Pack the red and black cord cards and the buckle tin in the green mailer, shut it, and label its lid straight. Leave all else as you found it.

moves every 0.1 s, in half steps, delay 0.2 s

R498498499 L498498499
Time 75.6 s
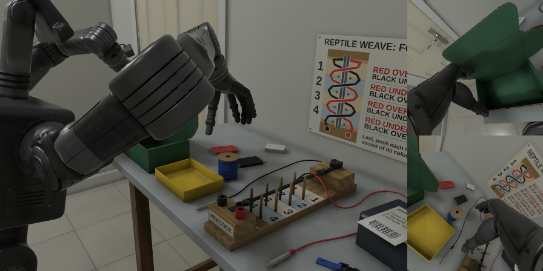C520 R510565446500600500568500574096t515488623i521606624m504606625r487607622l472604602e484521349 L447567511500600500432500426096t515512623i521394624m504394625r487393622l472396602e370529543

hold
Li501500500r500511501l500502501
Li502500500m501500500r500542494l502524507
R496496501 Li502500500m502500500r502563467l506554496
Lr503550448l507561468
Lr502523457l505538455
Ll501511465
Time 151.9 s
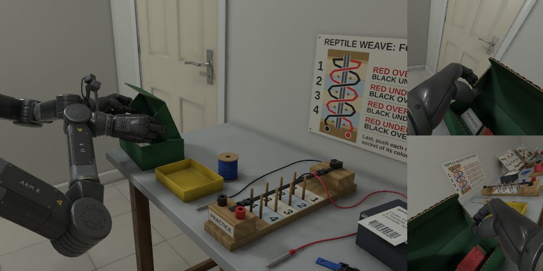C520 R464579484557542571582481446000t514538624i518555627m505551623r490543556l478542551e433604398 L441578526588544518510520402001t518457623i523439624m508444626r490457556l478458551e344583540

R488516507494490490500t495514495i501484494 L500506485512508495500m498512495
R488516505495488488500i497485495m500497499 L496510484514510496500t499489496i499505499m498511495
R486516504496488486500i496486495m500499499 L496512484514512496500
R486518504496488486500e505498474 L496512486511512497500
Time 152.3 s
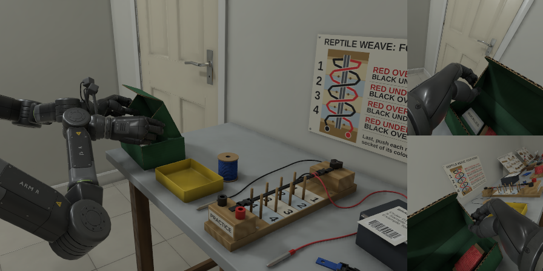C520 R464581484558541571582476447000t519538625i526557627m505549623r490543556l478542551e433604397 L441579525589542519509525404003t518458623i523436625m507443627r490457556l478458551e343584540

R488518505493488488500 L496512486511510497500t498491496
R490516506495490488500t491513495i496485495 L496510486509510496500
R491518504494490490500 L498512487509508498500
R492516506m501499500 L499508489506508500500t497492497
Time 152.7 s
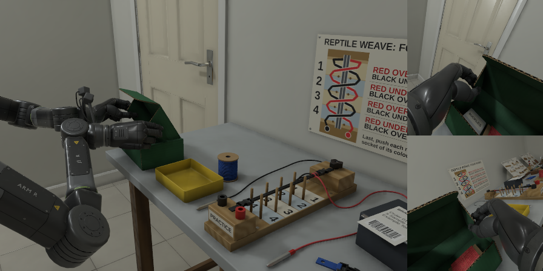C520 R463583483558537572581469451000t519538624i526558628m505549623r490543556l478542551e434604392 L439581524590538519506533406003t518457623i522434625m506443627r490457556l478458551e339585541

R494510507495492496500
R493508509
hold
hold
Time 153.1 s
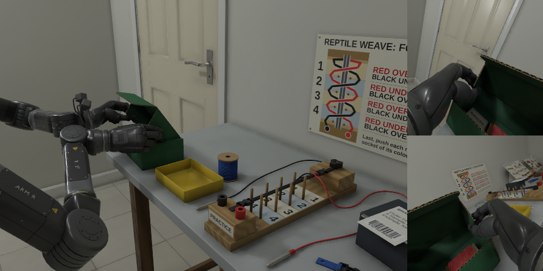C520 R462584483558535573581464453001t519538624i526558628m506550623r490543556l478542551e434605389 L439583524591536519505537407004t518458623i522434625m506443627r490457556l478458551e337586541

R499508502t492512496m499500500 L501504488500504500500t497492497m499510496
R506510493496492501500t492511496 L499508487500502500500t496493497m499509496
R512512489 L500510485499500502500i500508498
R512512487496492501500t492511496m500499500 L499510487499500502500m500508496
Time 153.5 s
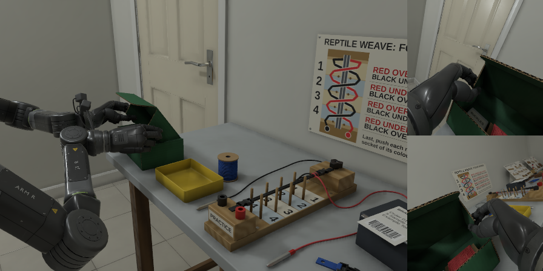C520 R462585483558534574581464453001t519538625i525558628m506550623r490543556l478542551e434605388 L438583524591536519505537407004t518458623i522434625m506444627r490457556l478458551e337586541

Ri497487496 Li500507498
R503508497
Lt497494498m500507497
Rt493513495
